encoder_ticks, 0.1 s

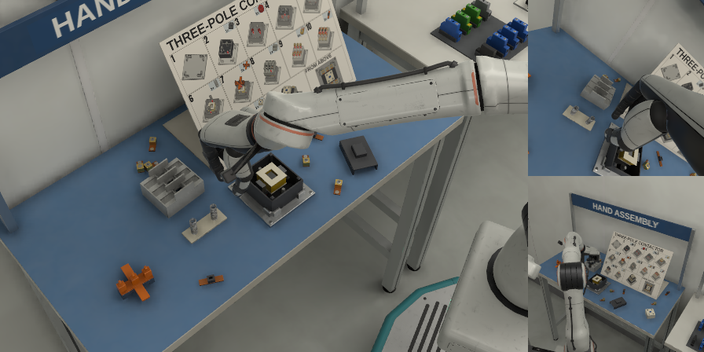R joints -23 8 100 -49 57 45, 645 163 99, -1 -1 -100, 94 -35 -1, 11, tips 22 43 177, 22 89 179, 9 61 105, -14 57 94, -31 56 85. Torso joints 337. Base. Camera 230 835 1115, 28 -55 -79, -89 -45 0
1789,2142,3183,1495,2697,2562,11,22,43,177,22,89,179,9,61,105,-14,57,94,-31,56,85,337,0,0,2048

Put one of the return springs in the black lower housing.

1773,2179,3157,1488,2684,2590,3,22,46,176,22,84,177,9,62,105,-14,57,93,-30,55,84,337,0,0,2048
